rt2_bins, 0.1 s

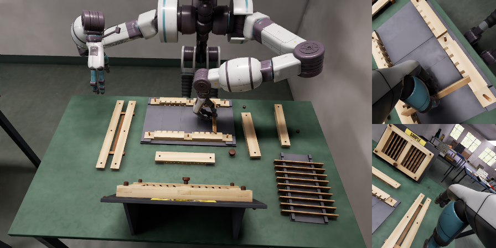R 502 -459 279, 0 0 -100, 100 0 0, 119, tips 21 -14 152, 30 130 154, 6 130 155. L 496 56 49, 3 68 -73, -3 73 68, 0, tips 21 -47 153, 34 -67 155, 8 -68 154. Base. Camera 1410 -53 1055, -64 -2 -76, -3 100 0

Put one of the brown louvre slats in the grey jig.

0 128 128 128 128 128 128 0 128 128 128 128 128 128 128 128 128 128 128 127 128 128 128 255 128 128 128 128 128 128 128 128 128 128 128 128
